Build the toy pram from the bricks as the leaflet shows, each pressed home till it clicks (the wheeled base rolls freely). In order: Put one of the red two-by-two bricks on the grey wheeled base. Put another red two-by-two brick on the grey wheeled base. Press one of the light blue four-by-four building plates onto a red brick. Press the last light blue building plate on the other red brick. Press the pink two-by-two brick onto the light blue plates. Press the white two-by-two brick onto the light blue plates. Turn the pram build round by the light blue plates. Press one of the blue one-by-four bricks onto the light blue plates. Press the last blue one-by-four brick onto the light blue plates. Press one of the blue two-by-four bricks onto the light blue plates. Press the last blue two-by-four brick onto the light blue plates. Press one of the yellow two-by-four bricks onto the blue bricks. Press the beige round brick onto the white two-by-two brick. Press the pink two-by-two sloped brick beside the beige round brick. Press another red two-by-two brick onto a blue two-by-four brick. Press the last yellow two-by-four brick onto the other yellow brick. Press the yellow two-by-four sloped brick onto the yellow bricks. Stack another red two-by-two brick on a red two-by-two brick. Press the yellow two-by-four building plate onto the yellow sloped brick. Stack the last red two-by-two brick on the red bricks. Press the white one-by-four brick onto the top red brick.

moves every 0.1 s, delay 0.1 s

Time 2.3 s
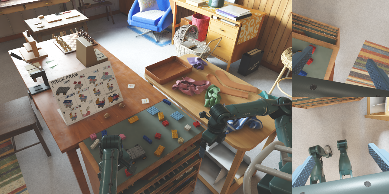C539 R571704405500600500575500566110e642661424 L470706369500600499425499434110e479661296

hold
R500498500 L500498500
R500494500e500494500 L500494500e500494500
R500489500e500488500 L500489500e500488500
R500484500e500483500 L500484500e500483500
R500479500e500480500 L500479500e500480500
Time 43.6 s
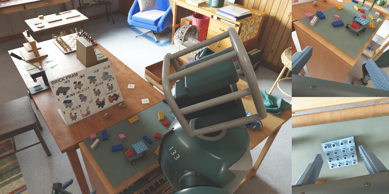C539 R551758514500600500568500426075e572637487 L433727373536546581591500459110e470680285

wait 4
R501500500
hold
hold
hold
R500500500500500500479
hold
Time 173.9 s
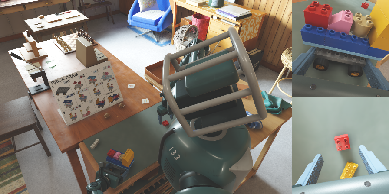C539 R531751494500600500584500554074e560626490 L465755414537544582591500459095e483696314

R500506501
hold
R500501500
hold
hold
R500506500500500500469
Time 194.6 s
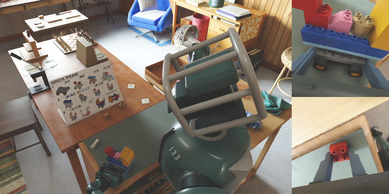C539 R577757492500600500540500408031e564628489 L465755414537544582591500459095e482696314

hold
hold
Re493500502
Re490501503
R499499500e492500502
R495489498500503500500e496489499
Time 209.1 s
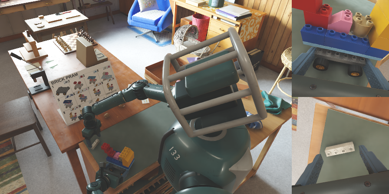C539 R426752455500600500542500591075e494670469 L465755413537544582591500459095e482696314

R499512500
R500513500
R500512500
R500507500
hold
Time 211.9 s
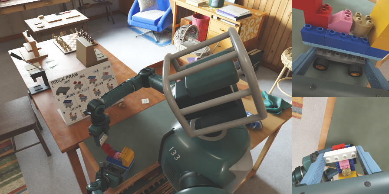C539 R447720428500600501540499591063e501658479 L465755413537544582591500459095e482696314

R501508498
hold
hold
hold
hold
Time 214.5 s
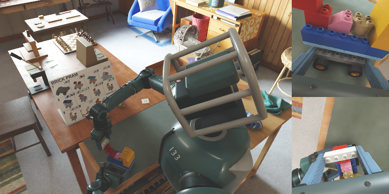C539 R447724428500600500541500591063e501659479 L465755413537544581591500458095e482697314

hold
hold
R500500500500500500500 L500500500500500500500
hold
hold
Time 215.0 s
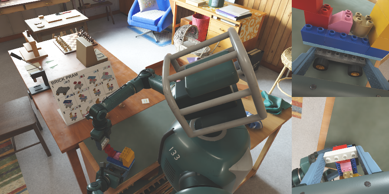C539 R447724428500600500541500591063e502659479 L465755413538544581591500458095e482697313

hold
R500500500500500500515 L499501500500500500515
L498502500
L498502500499499500500
hold
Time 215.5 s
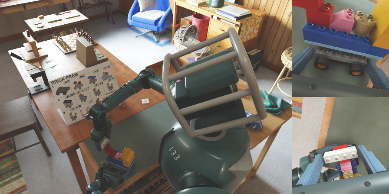C539 R447724428500600500541500591078e502659479 L465755413537545581591499459110e483696314

R500496500500500499500 L499498497
R501484500 L496494490
R501471500 L492490483
R501463499 L490486478
R500464499 L489484476
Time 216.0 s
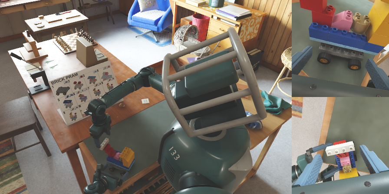C539 R448713427500600500541500591078e501655479 L462751407537545581591499459110e480695306

R500469500 L488483476
R500478500 L489483476
R500489500 L489483476
L489485477
L492487481e495491483
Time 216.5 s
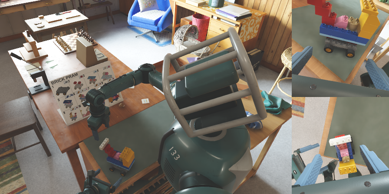C539 R447703428501600500541500591078e501652480 L456742394536545581591499459110e477692292

L494490486e496492487
hold
hold
hold
L500500500
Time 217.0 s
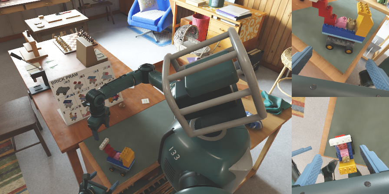C539 R447703428501600500541500591078e501652480 L454739390537545581591499459110e476690289

hold
hold
hold
hold
hold
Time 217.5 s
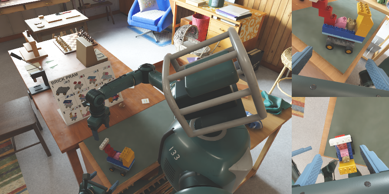C539 R447703428501600500541500591078e501652480 L454739390537545581591499459110e476690289

done
